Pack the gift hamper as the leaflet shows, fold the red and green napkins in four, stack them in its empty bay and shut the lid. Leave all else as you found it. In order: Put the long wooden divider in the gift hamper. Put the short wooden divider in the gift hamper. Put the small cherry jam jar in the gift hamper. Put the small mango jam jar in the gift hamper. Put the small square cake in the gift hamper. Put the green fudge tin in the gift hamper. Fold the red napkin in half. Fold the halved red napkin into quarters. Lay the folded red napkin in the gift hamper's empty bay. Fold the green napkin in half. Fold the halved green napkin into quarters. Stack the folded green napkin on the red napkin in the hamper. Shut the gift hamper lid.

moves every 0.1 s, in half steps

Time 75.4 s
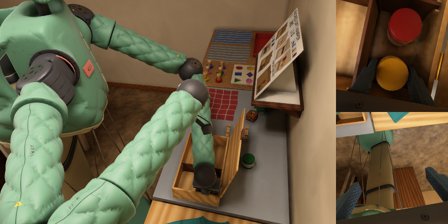C542 R481664394458590509482501402110e433607286 L519775422510594533596500471049e508678523

L497498503500500500510
L498498502500500500505
hold
hold
L497478503
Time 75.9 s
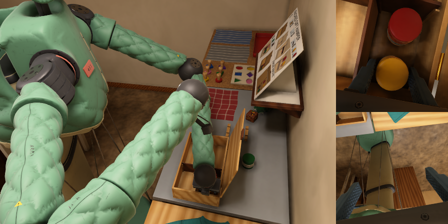C542 R481664394458590509482501402110e433607286 L519775422510594533596500471054e508678523

L497442503
L500422510500498500500e513474513
L502426529
L504446556498496502503
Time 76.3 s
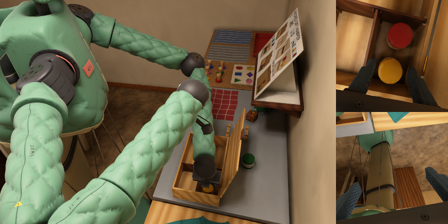C542 R481664394458590509482501402110e433607286 L519764424510594533596500472054e511672528

L510464584496494501500
L513478599496492501505
L512484605496490501500
L510486603496490501500
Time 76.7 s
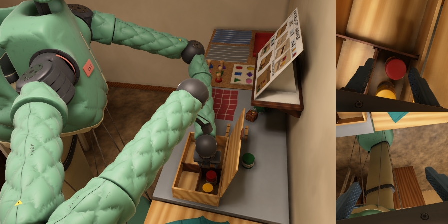C542 R481664394458590509482501402110e433607286 L521757442508595530597500476059e513668550

L512486603493488503500
L512488603491486502505
L512490603491484502500
L514492602489482502504
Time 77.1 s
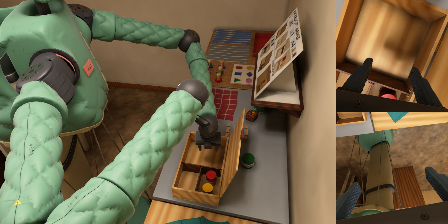C542 R481664394458590509482501402110e432607286 L524755464504597525599500485064e509665574

L518494604487480501500
L519498600485476501504
L521502599486472499500
L526506594484470499504
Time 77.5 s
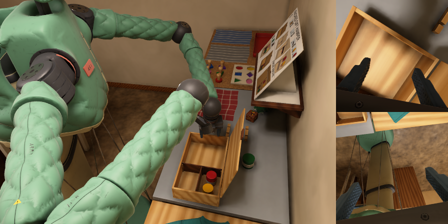C542 R481664394458590509482501402110e432608286 L529754486500599516600500502072e499664598

L530508587482470498500
L534510579480470496504
L541512575480468496500
L545514565481468494500
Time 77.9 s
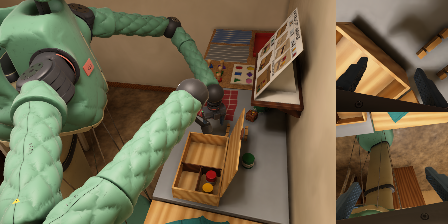C542 R481664394458590509482501402110e432608286 L536756504500600502597500524080e487665616

L553516565481468492500
L560516562481468492500
L569516560483470492500
L576516562484470490503
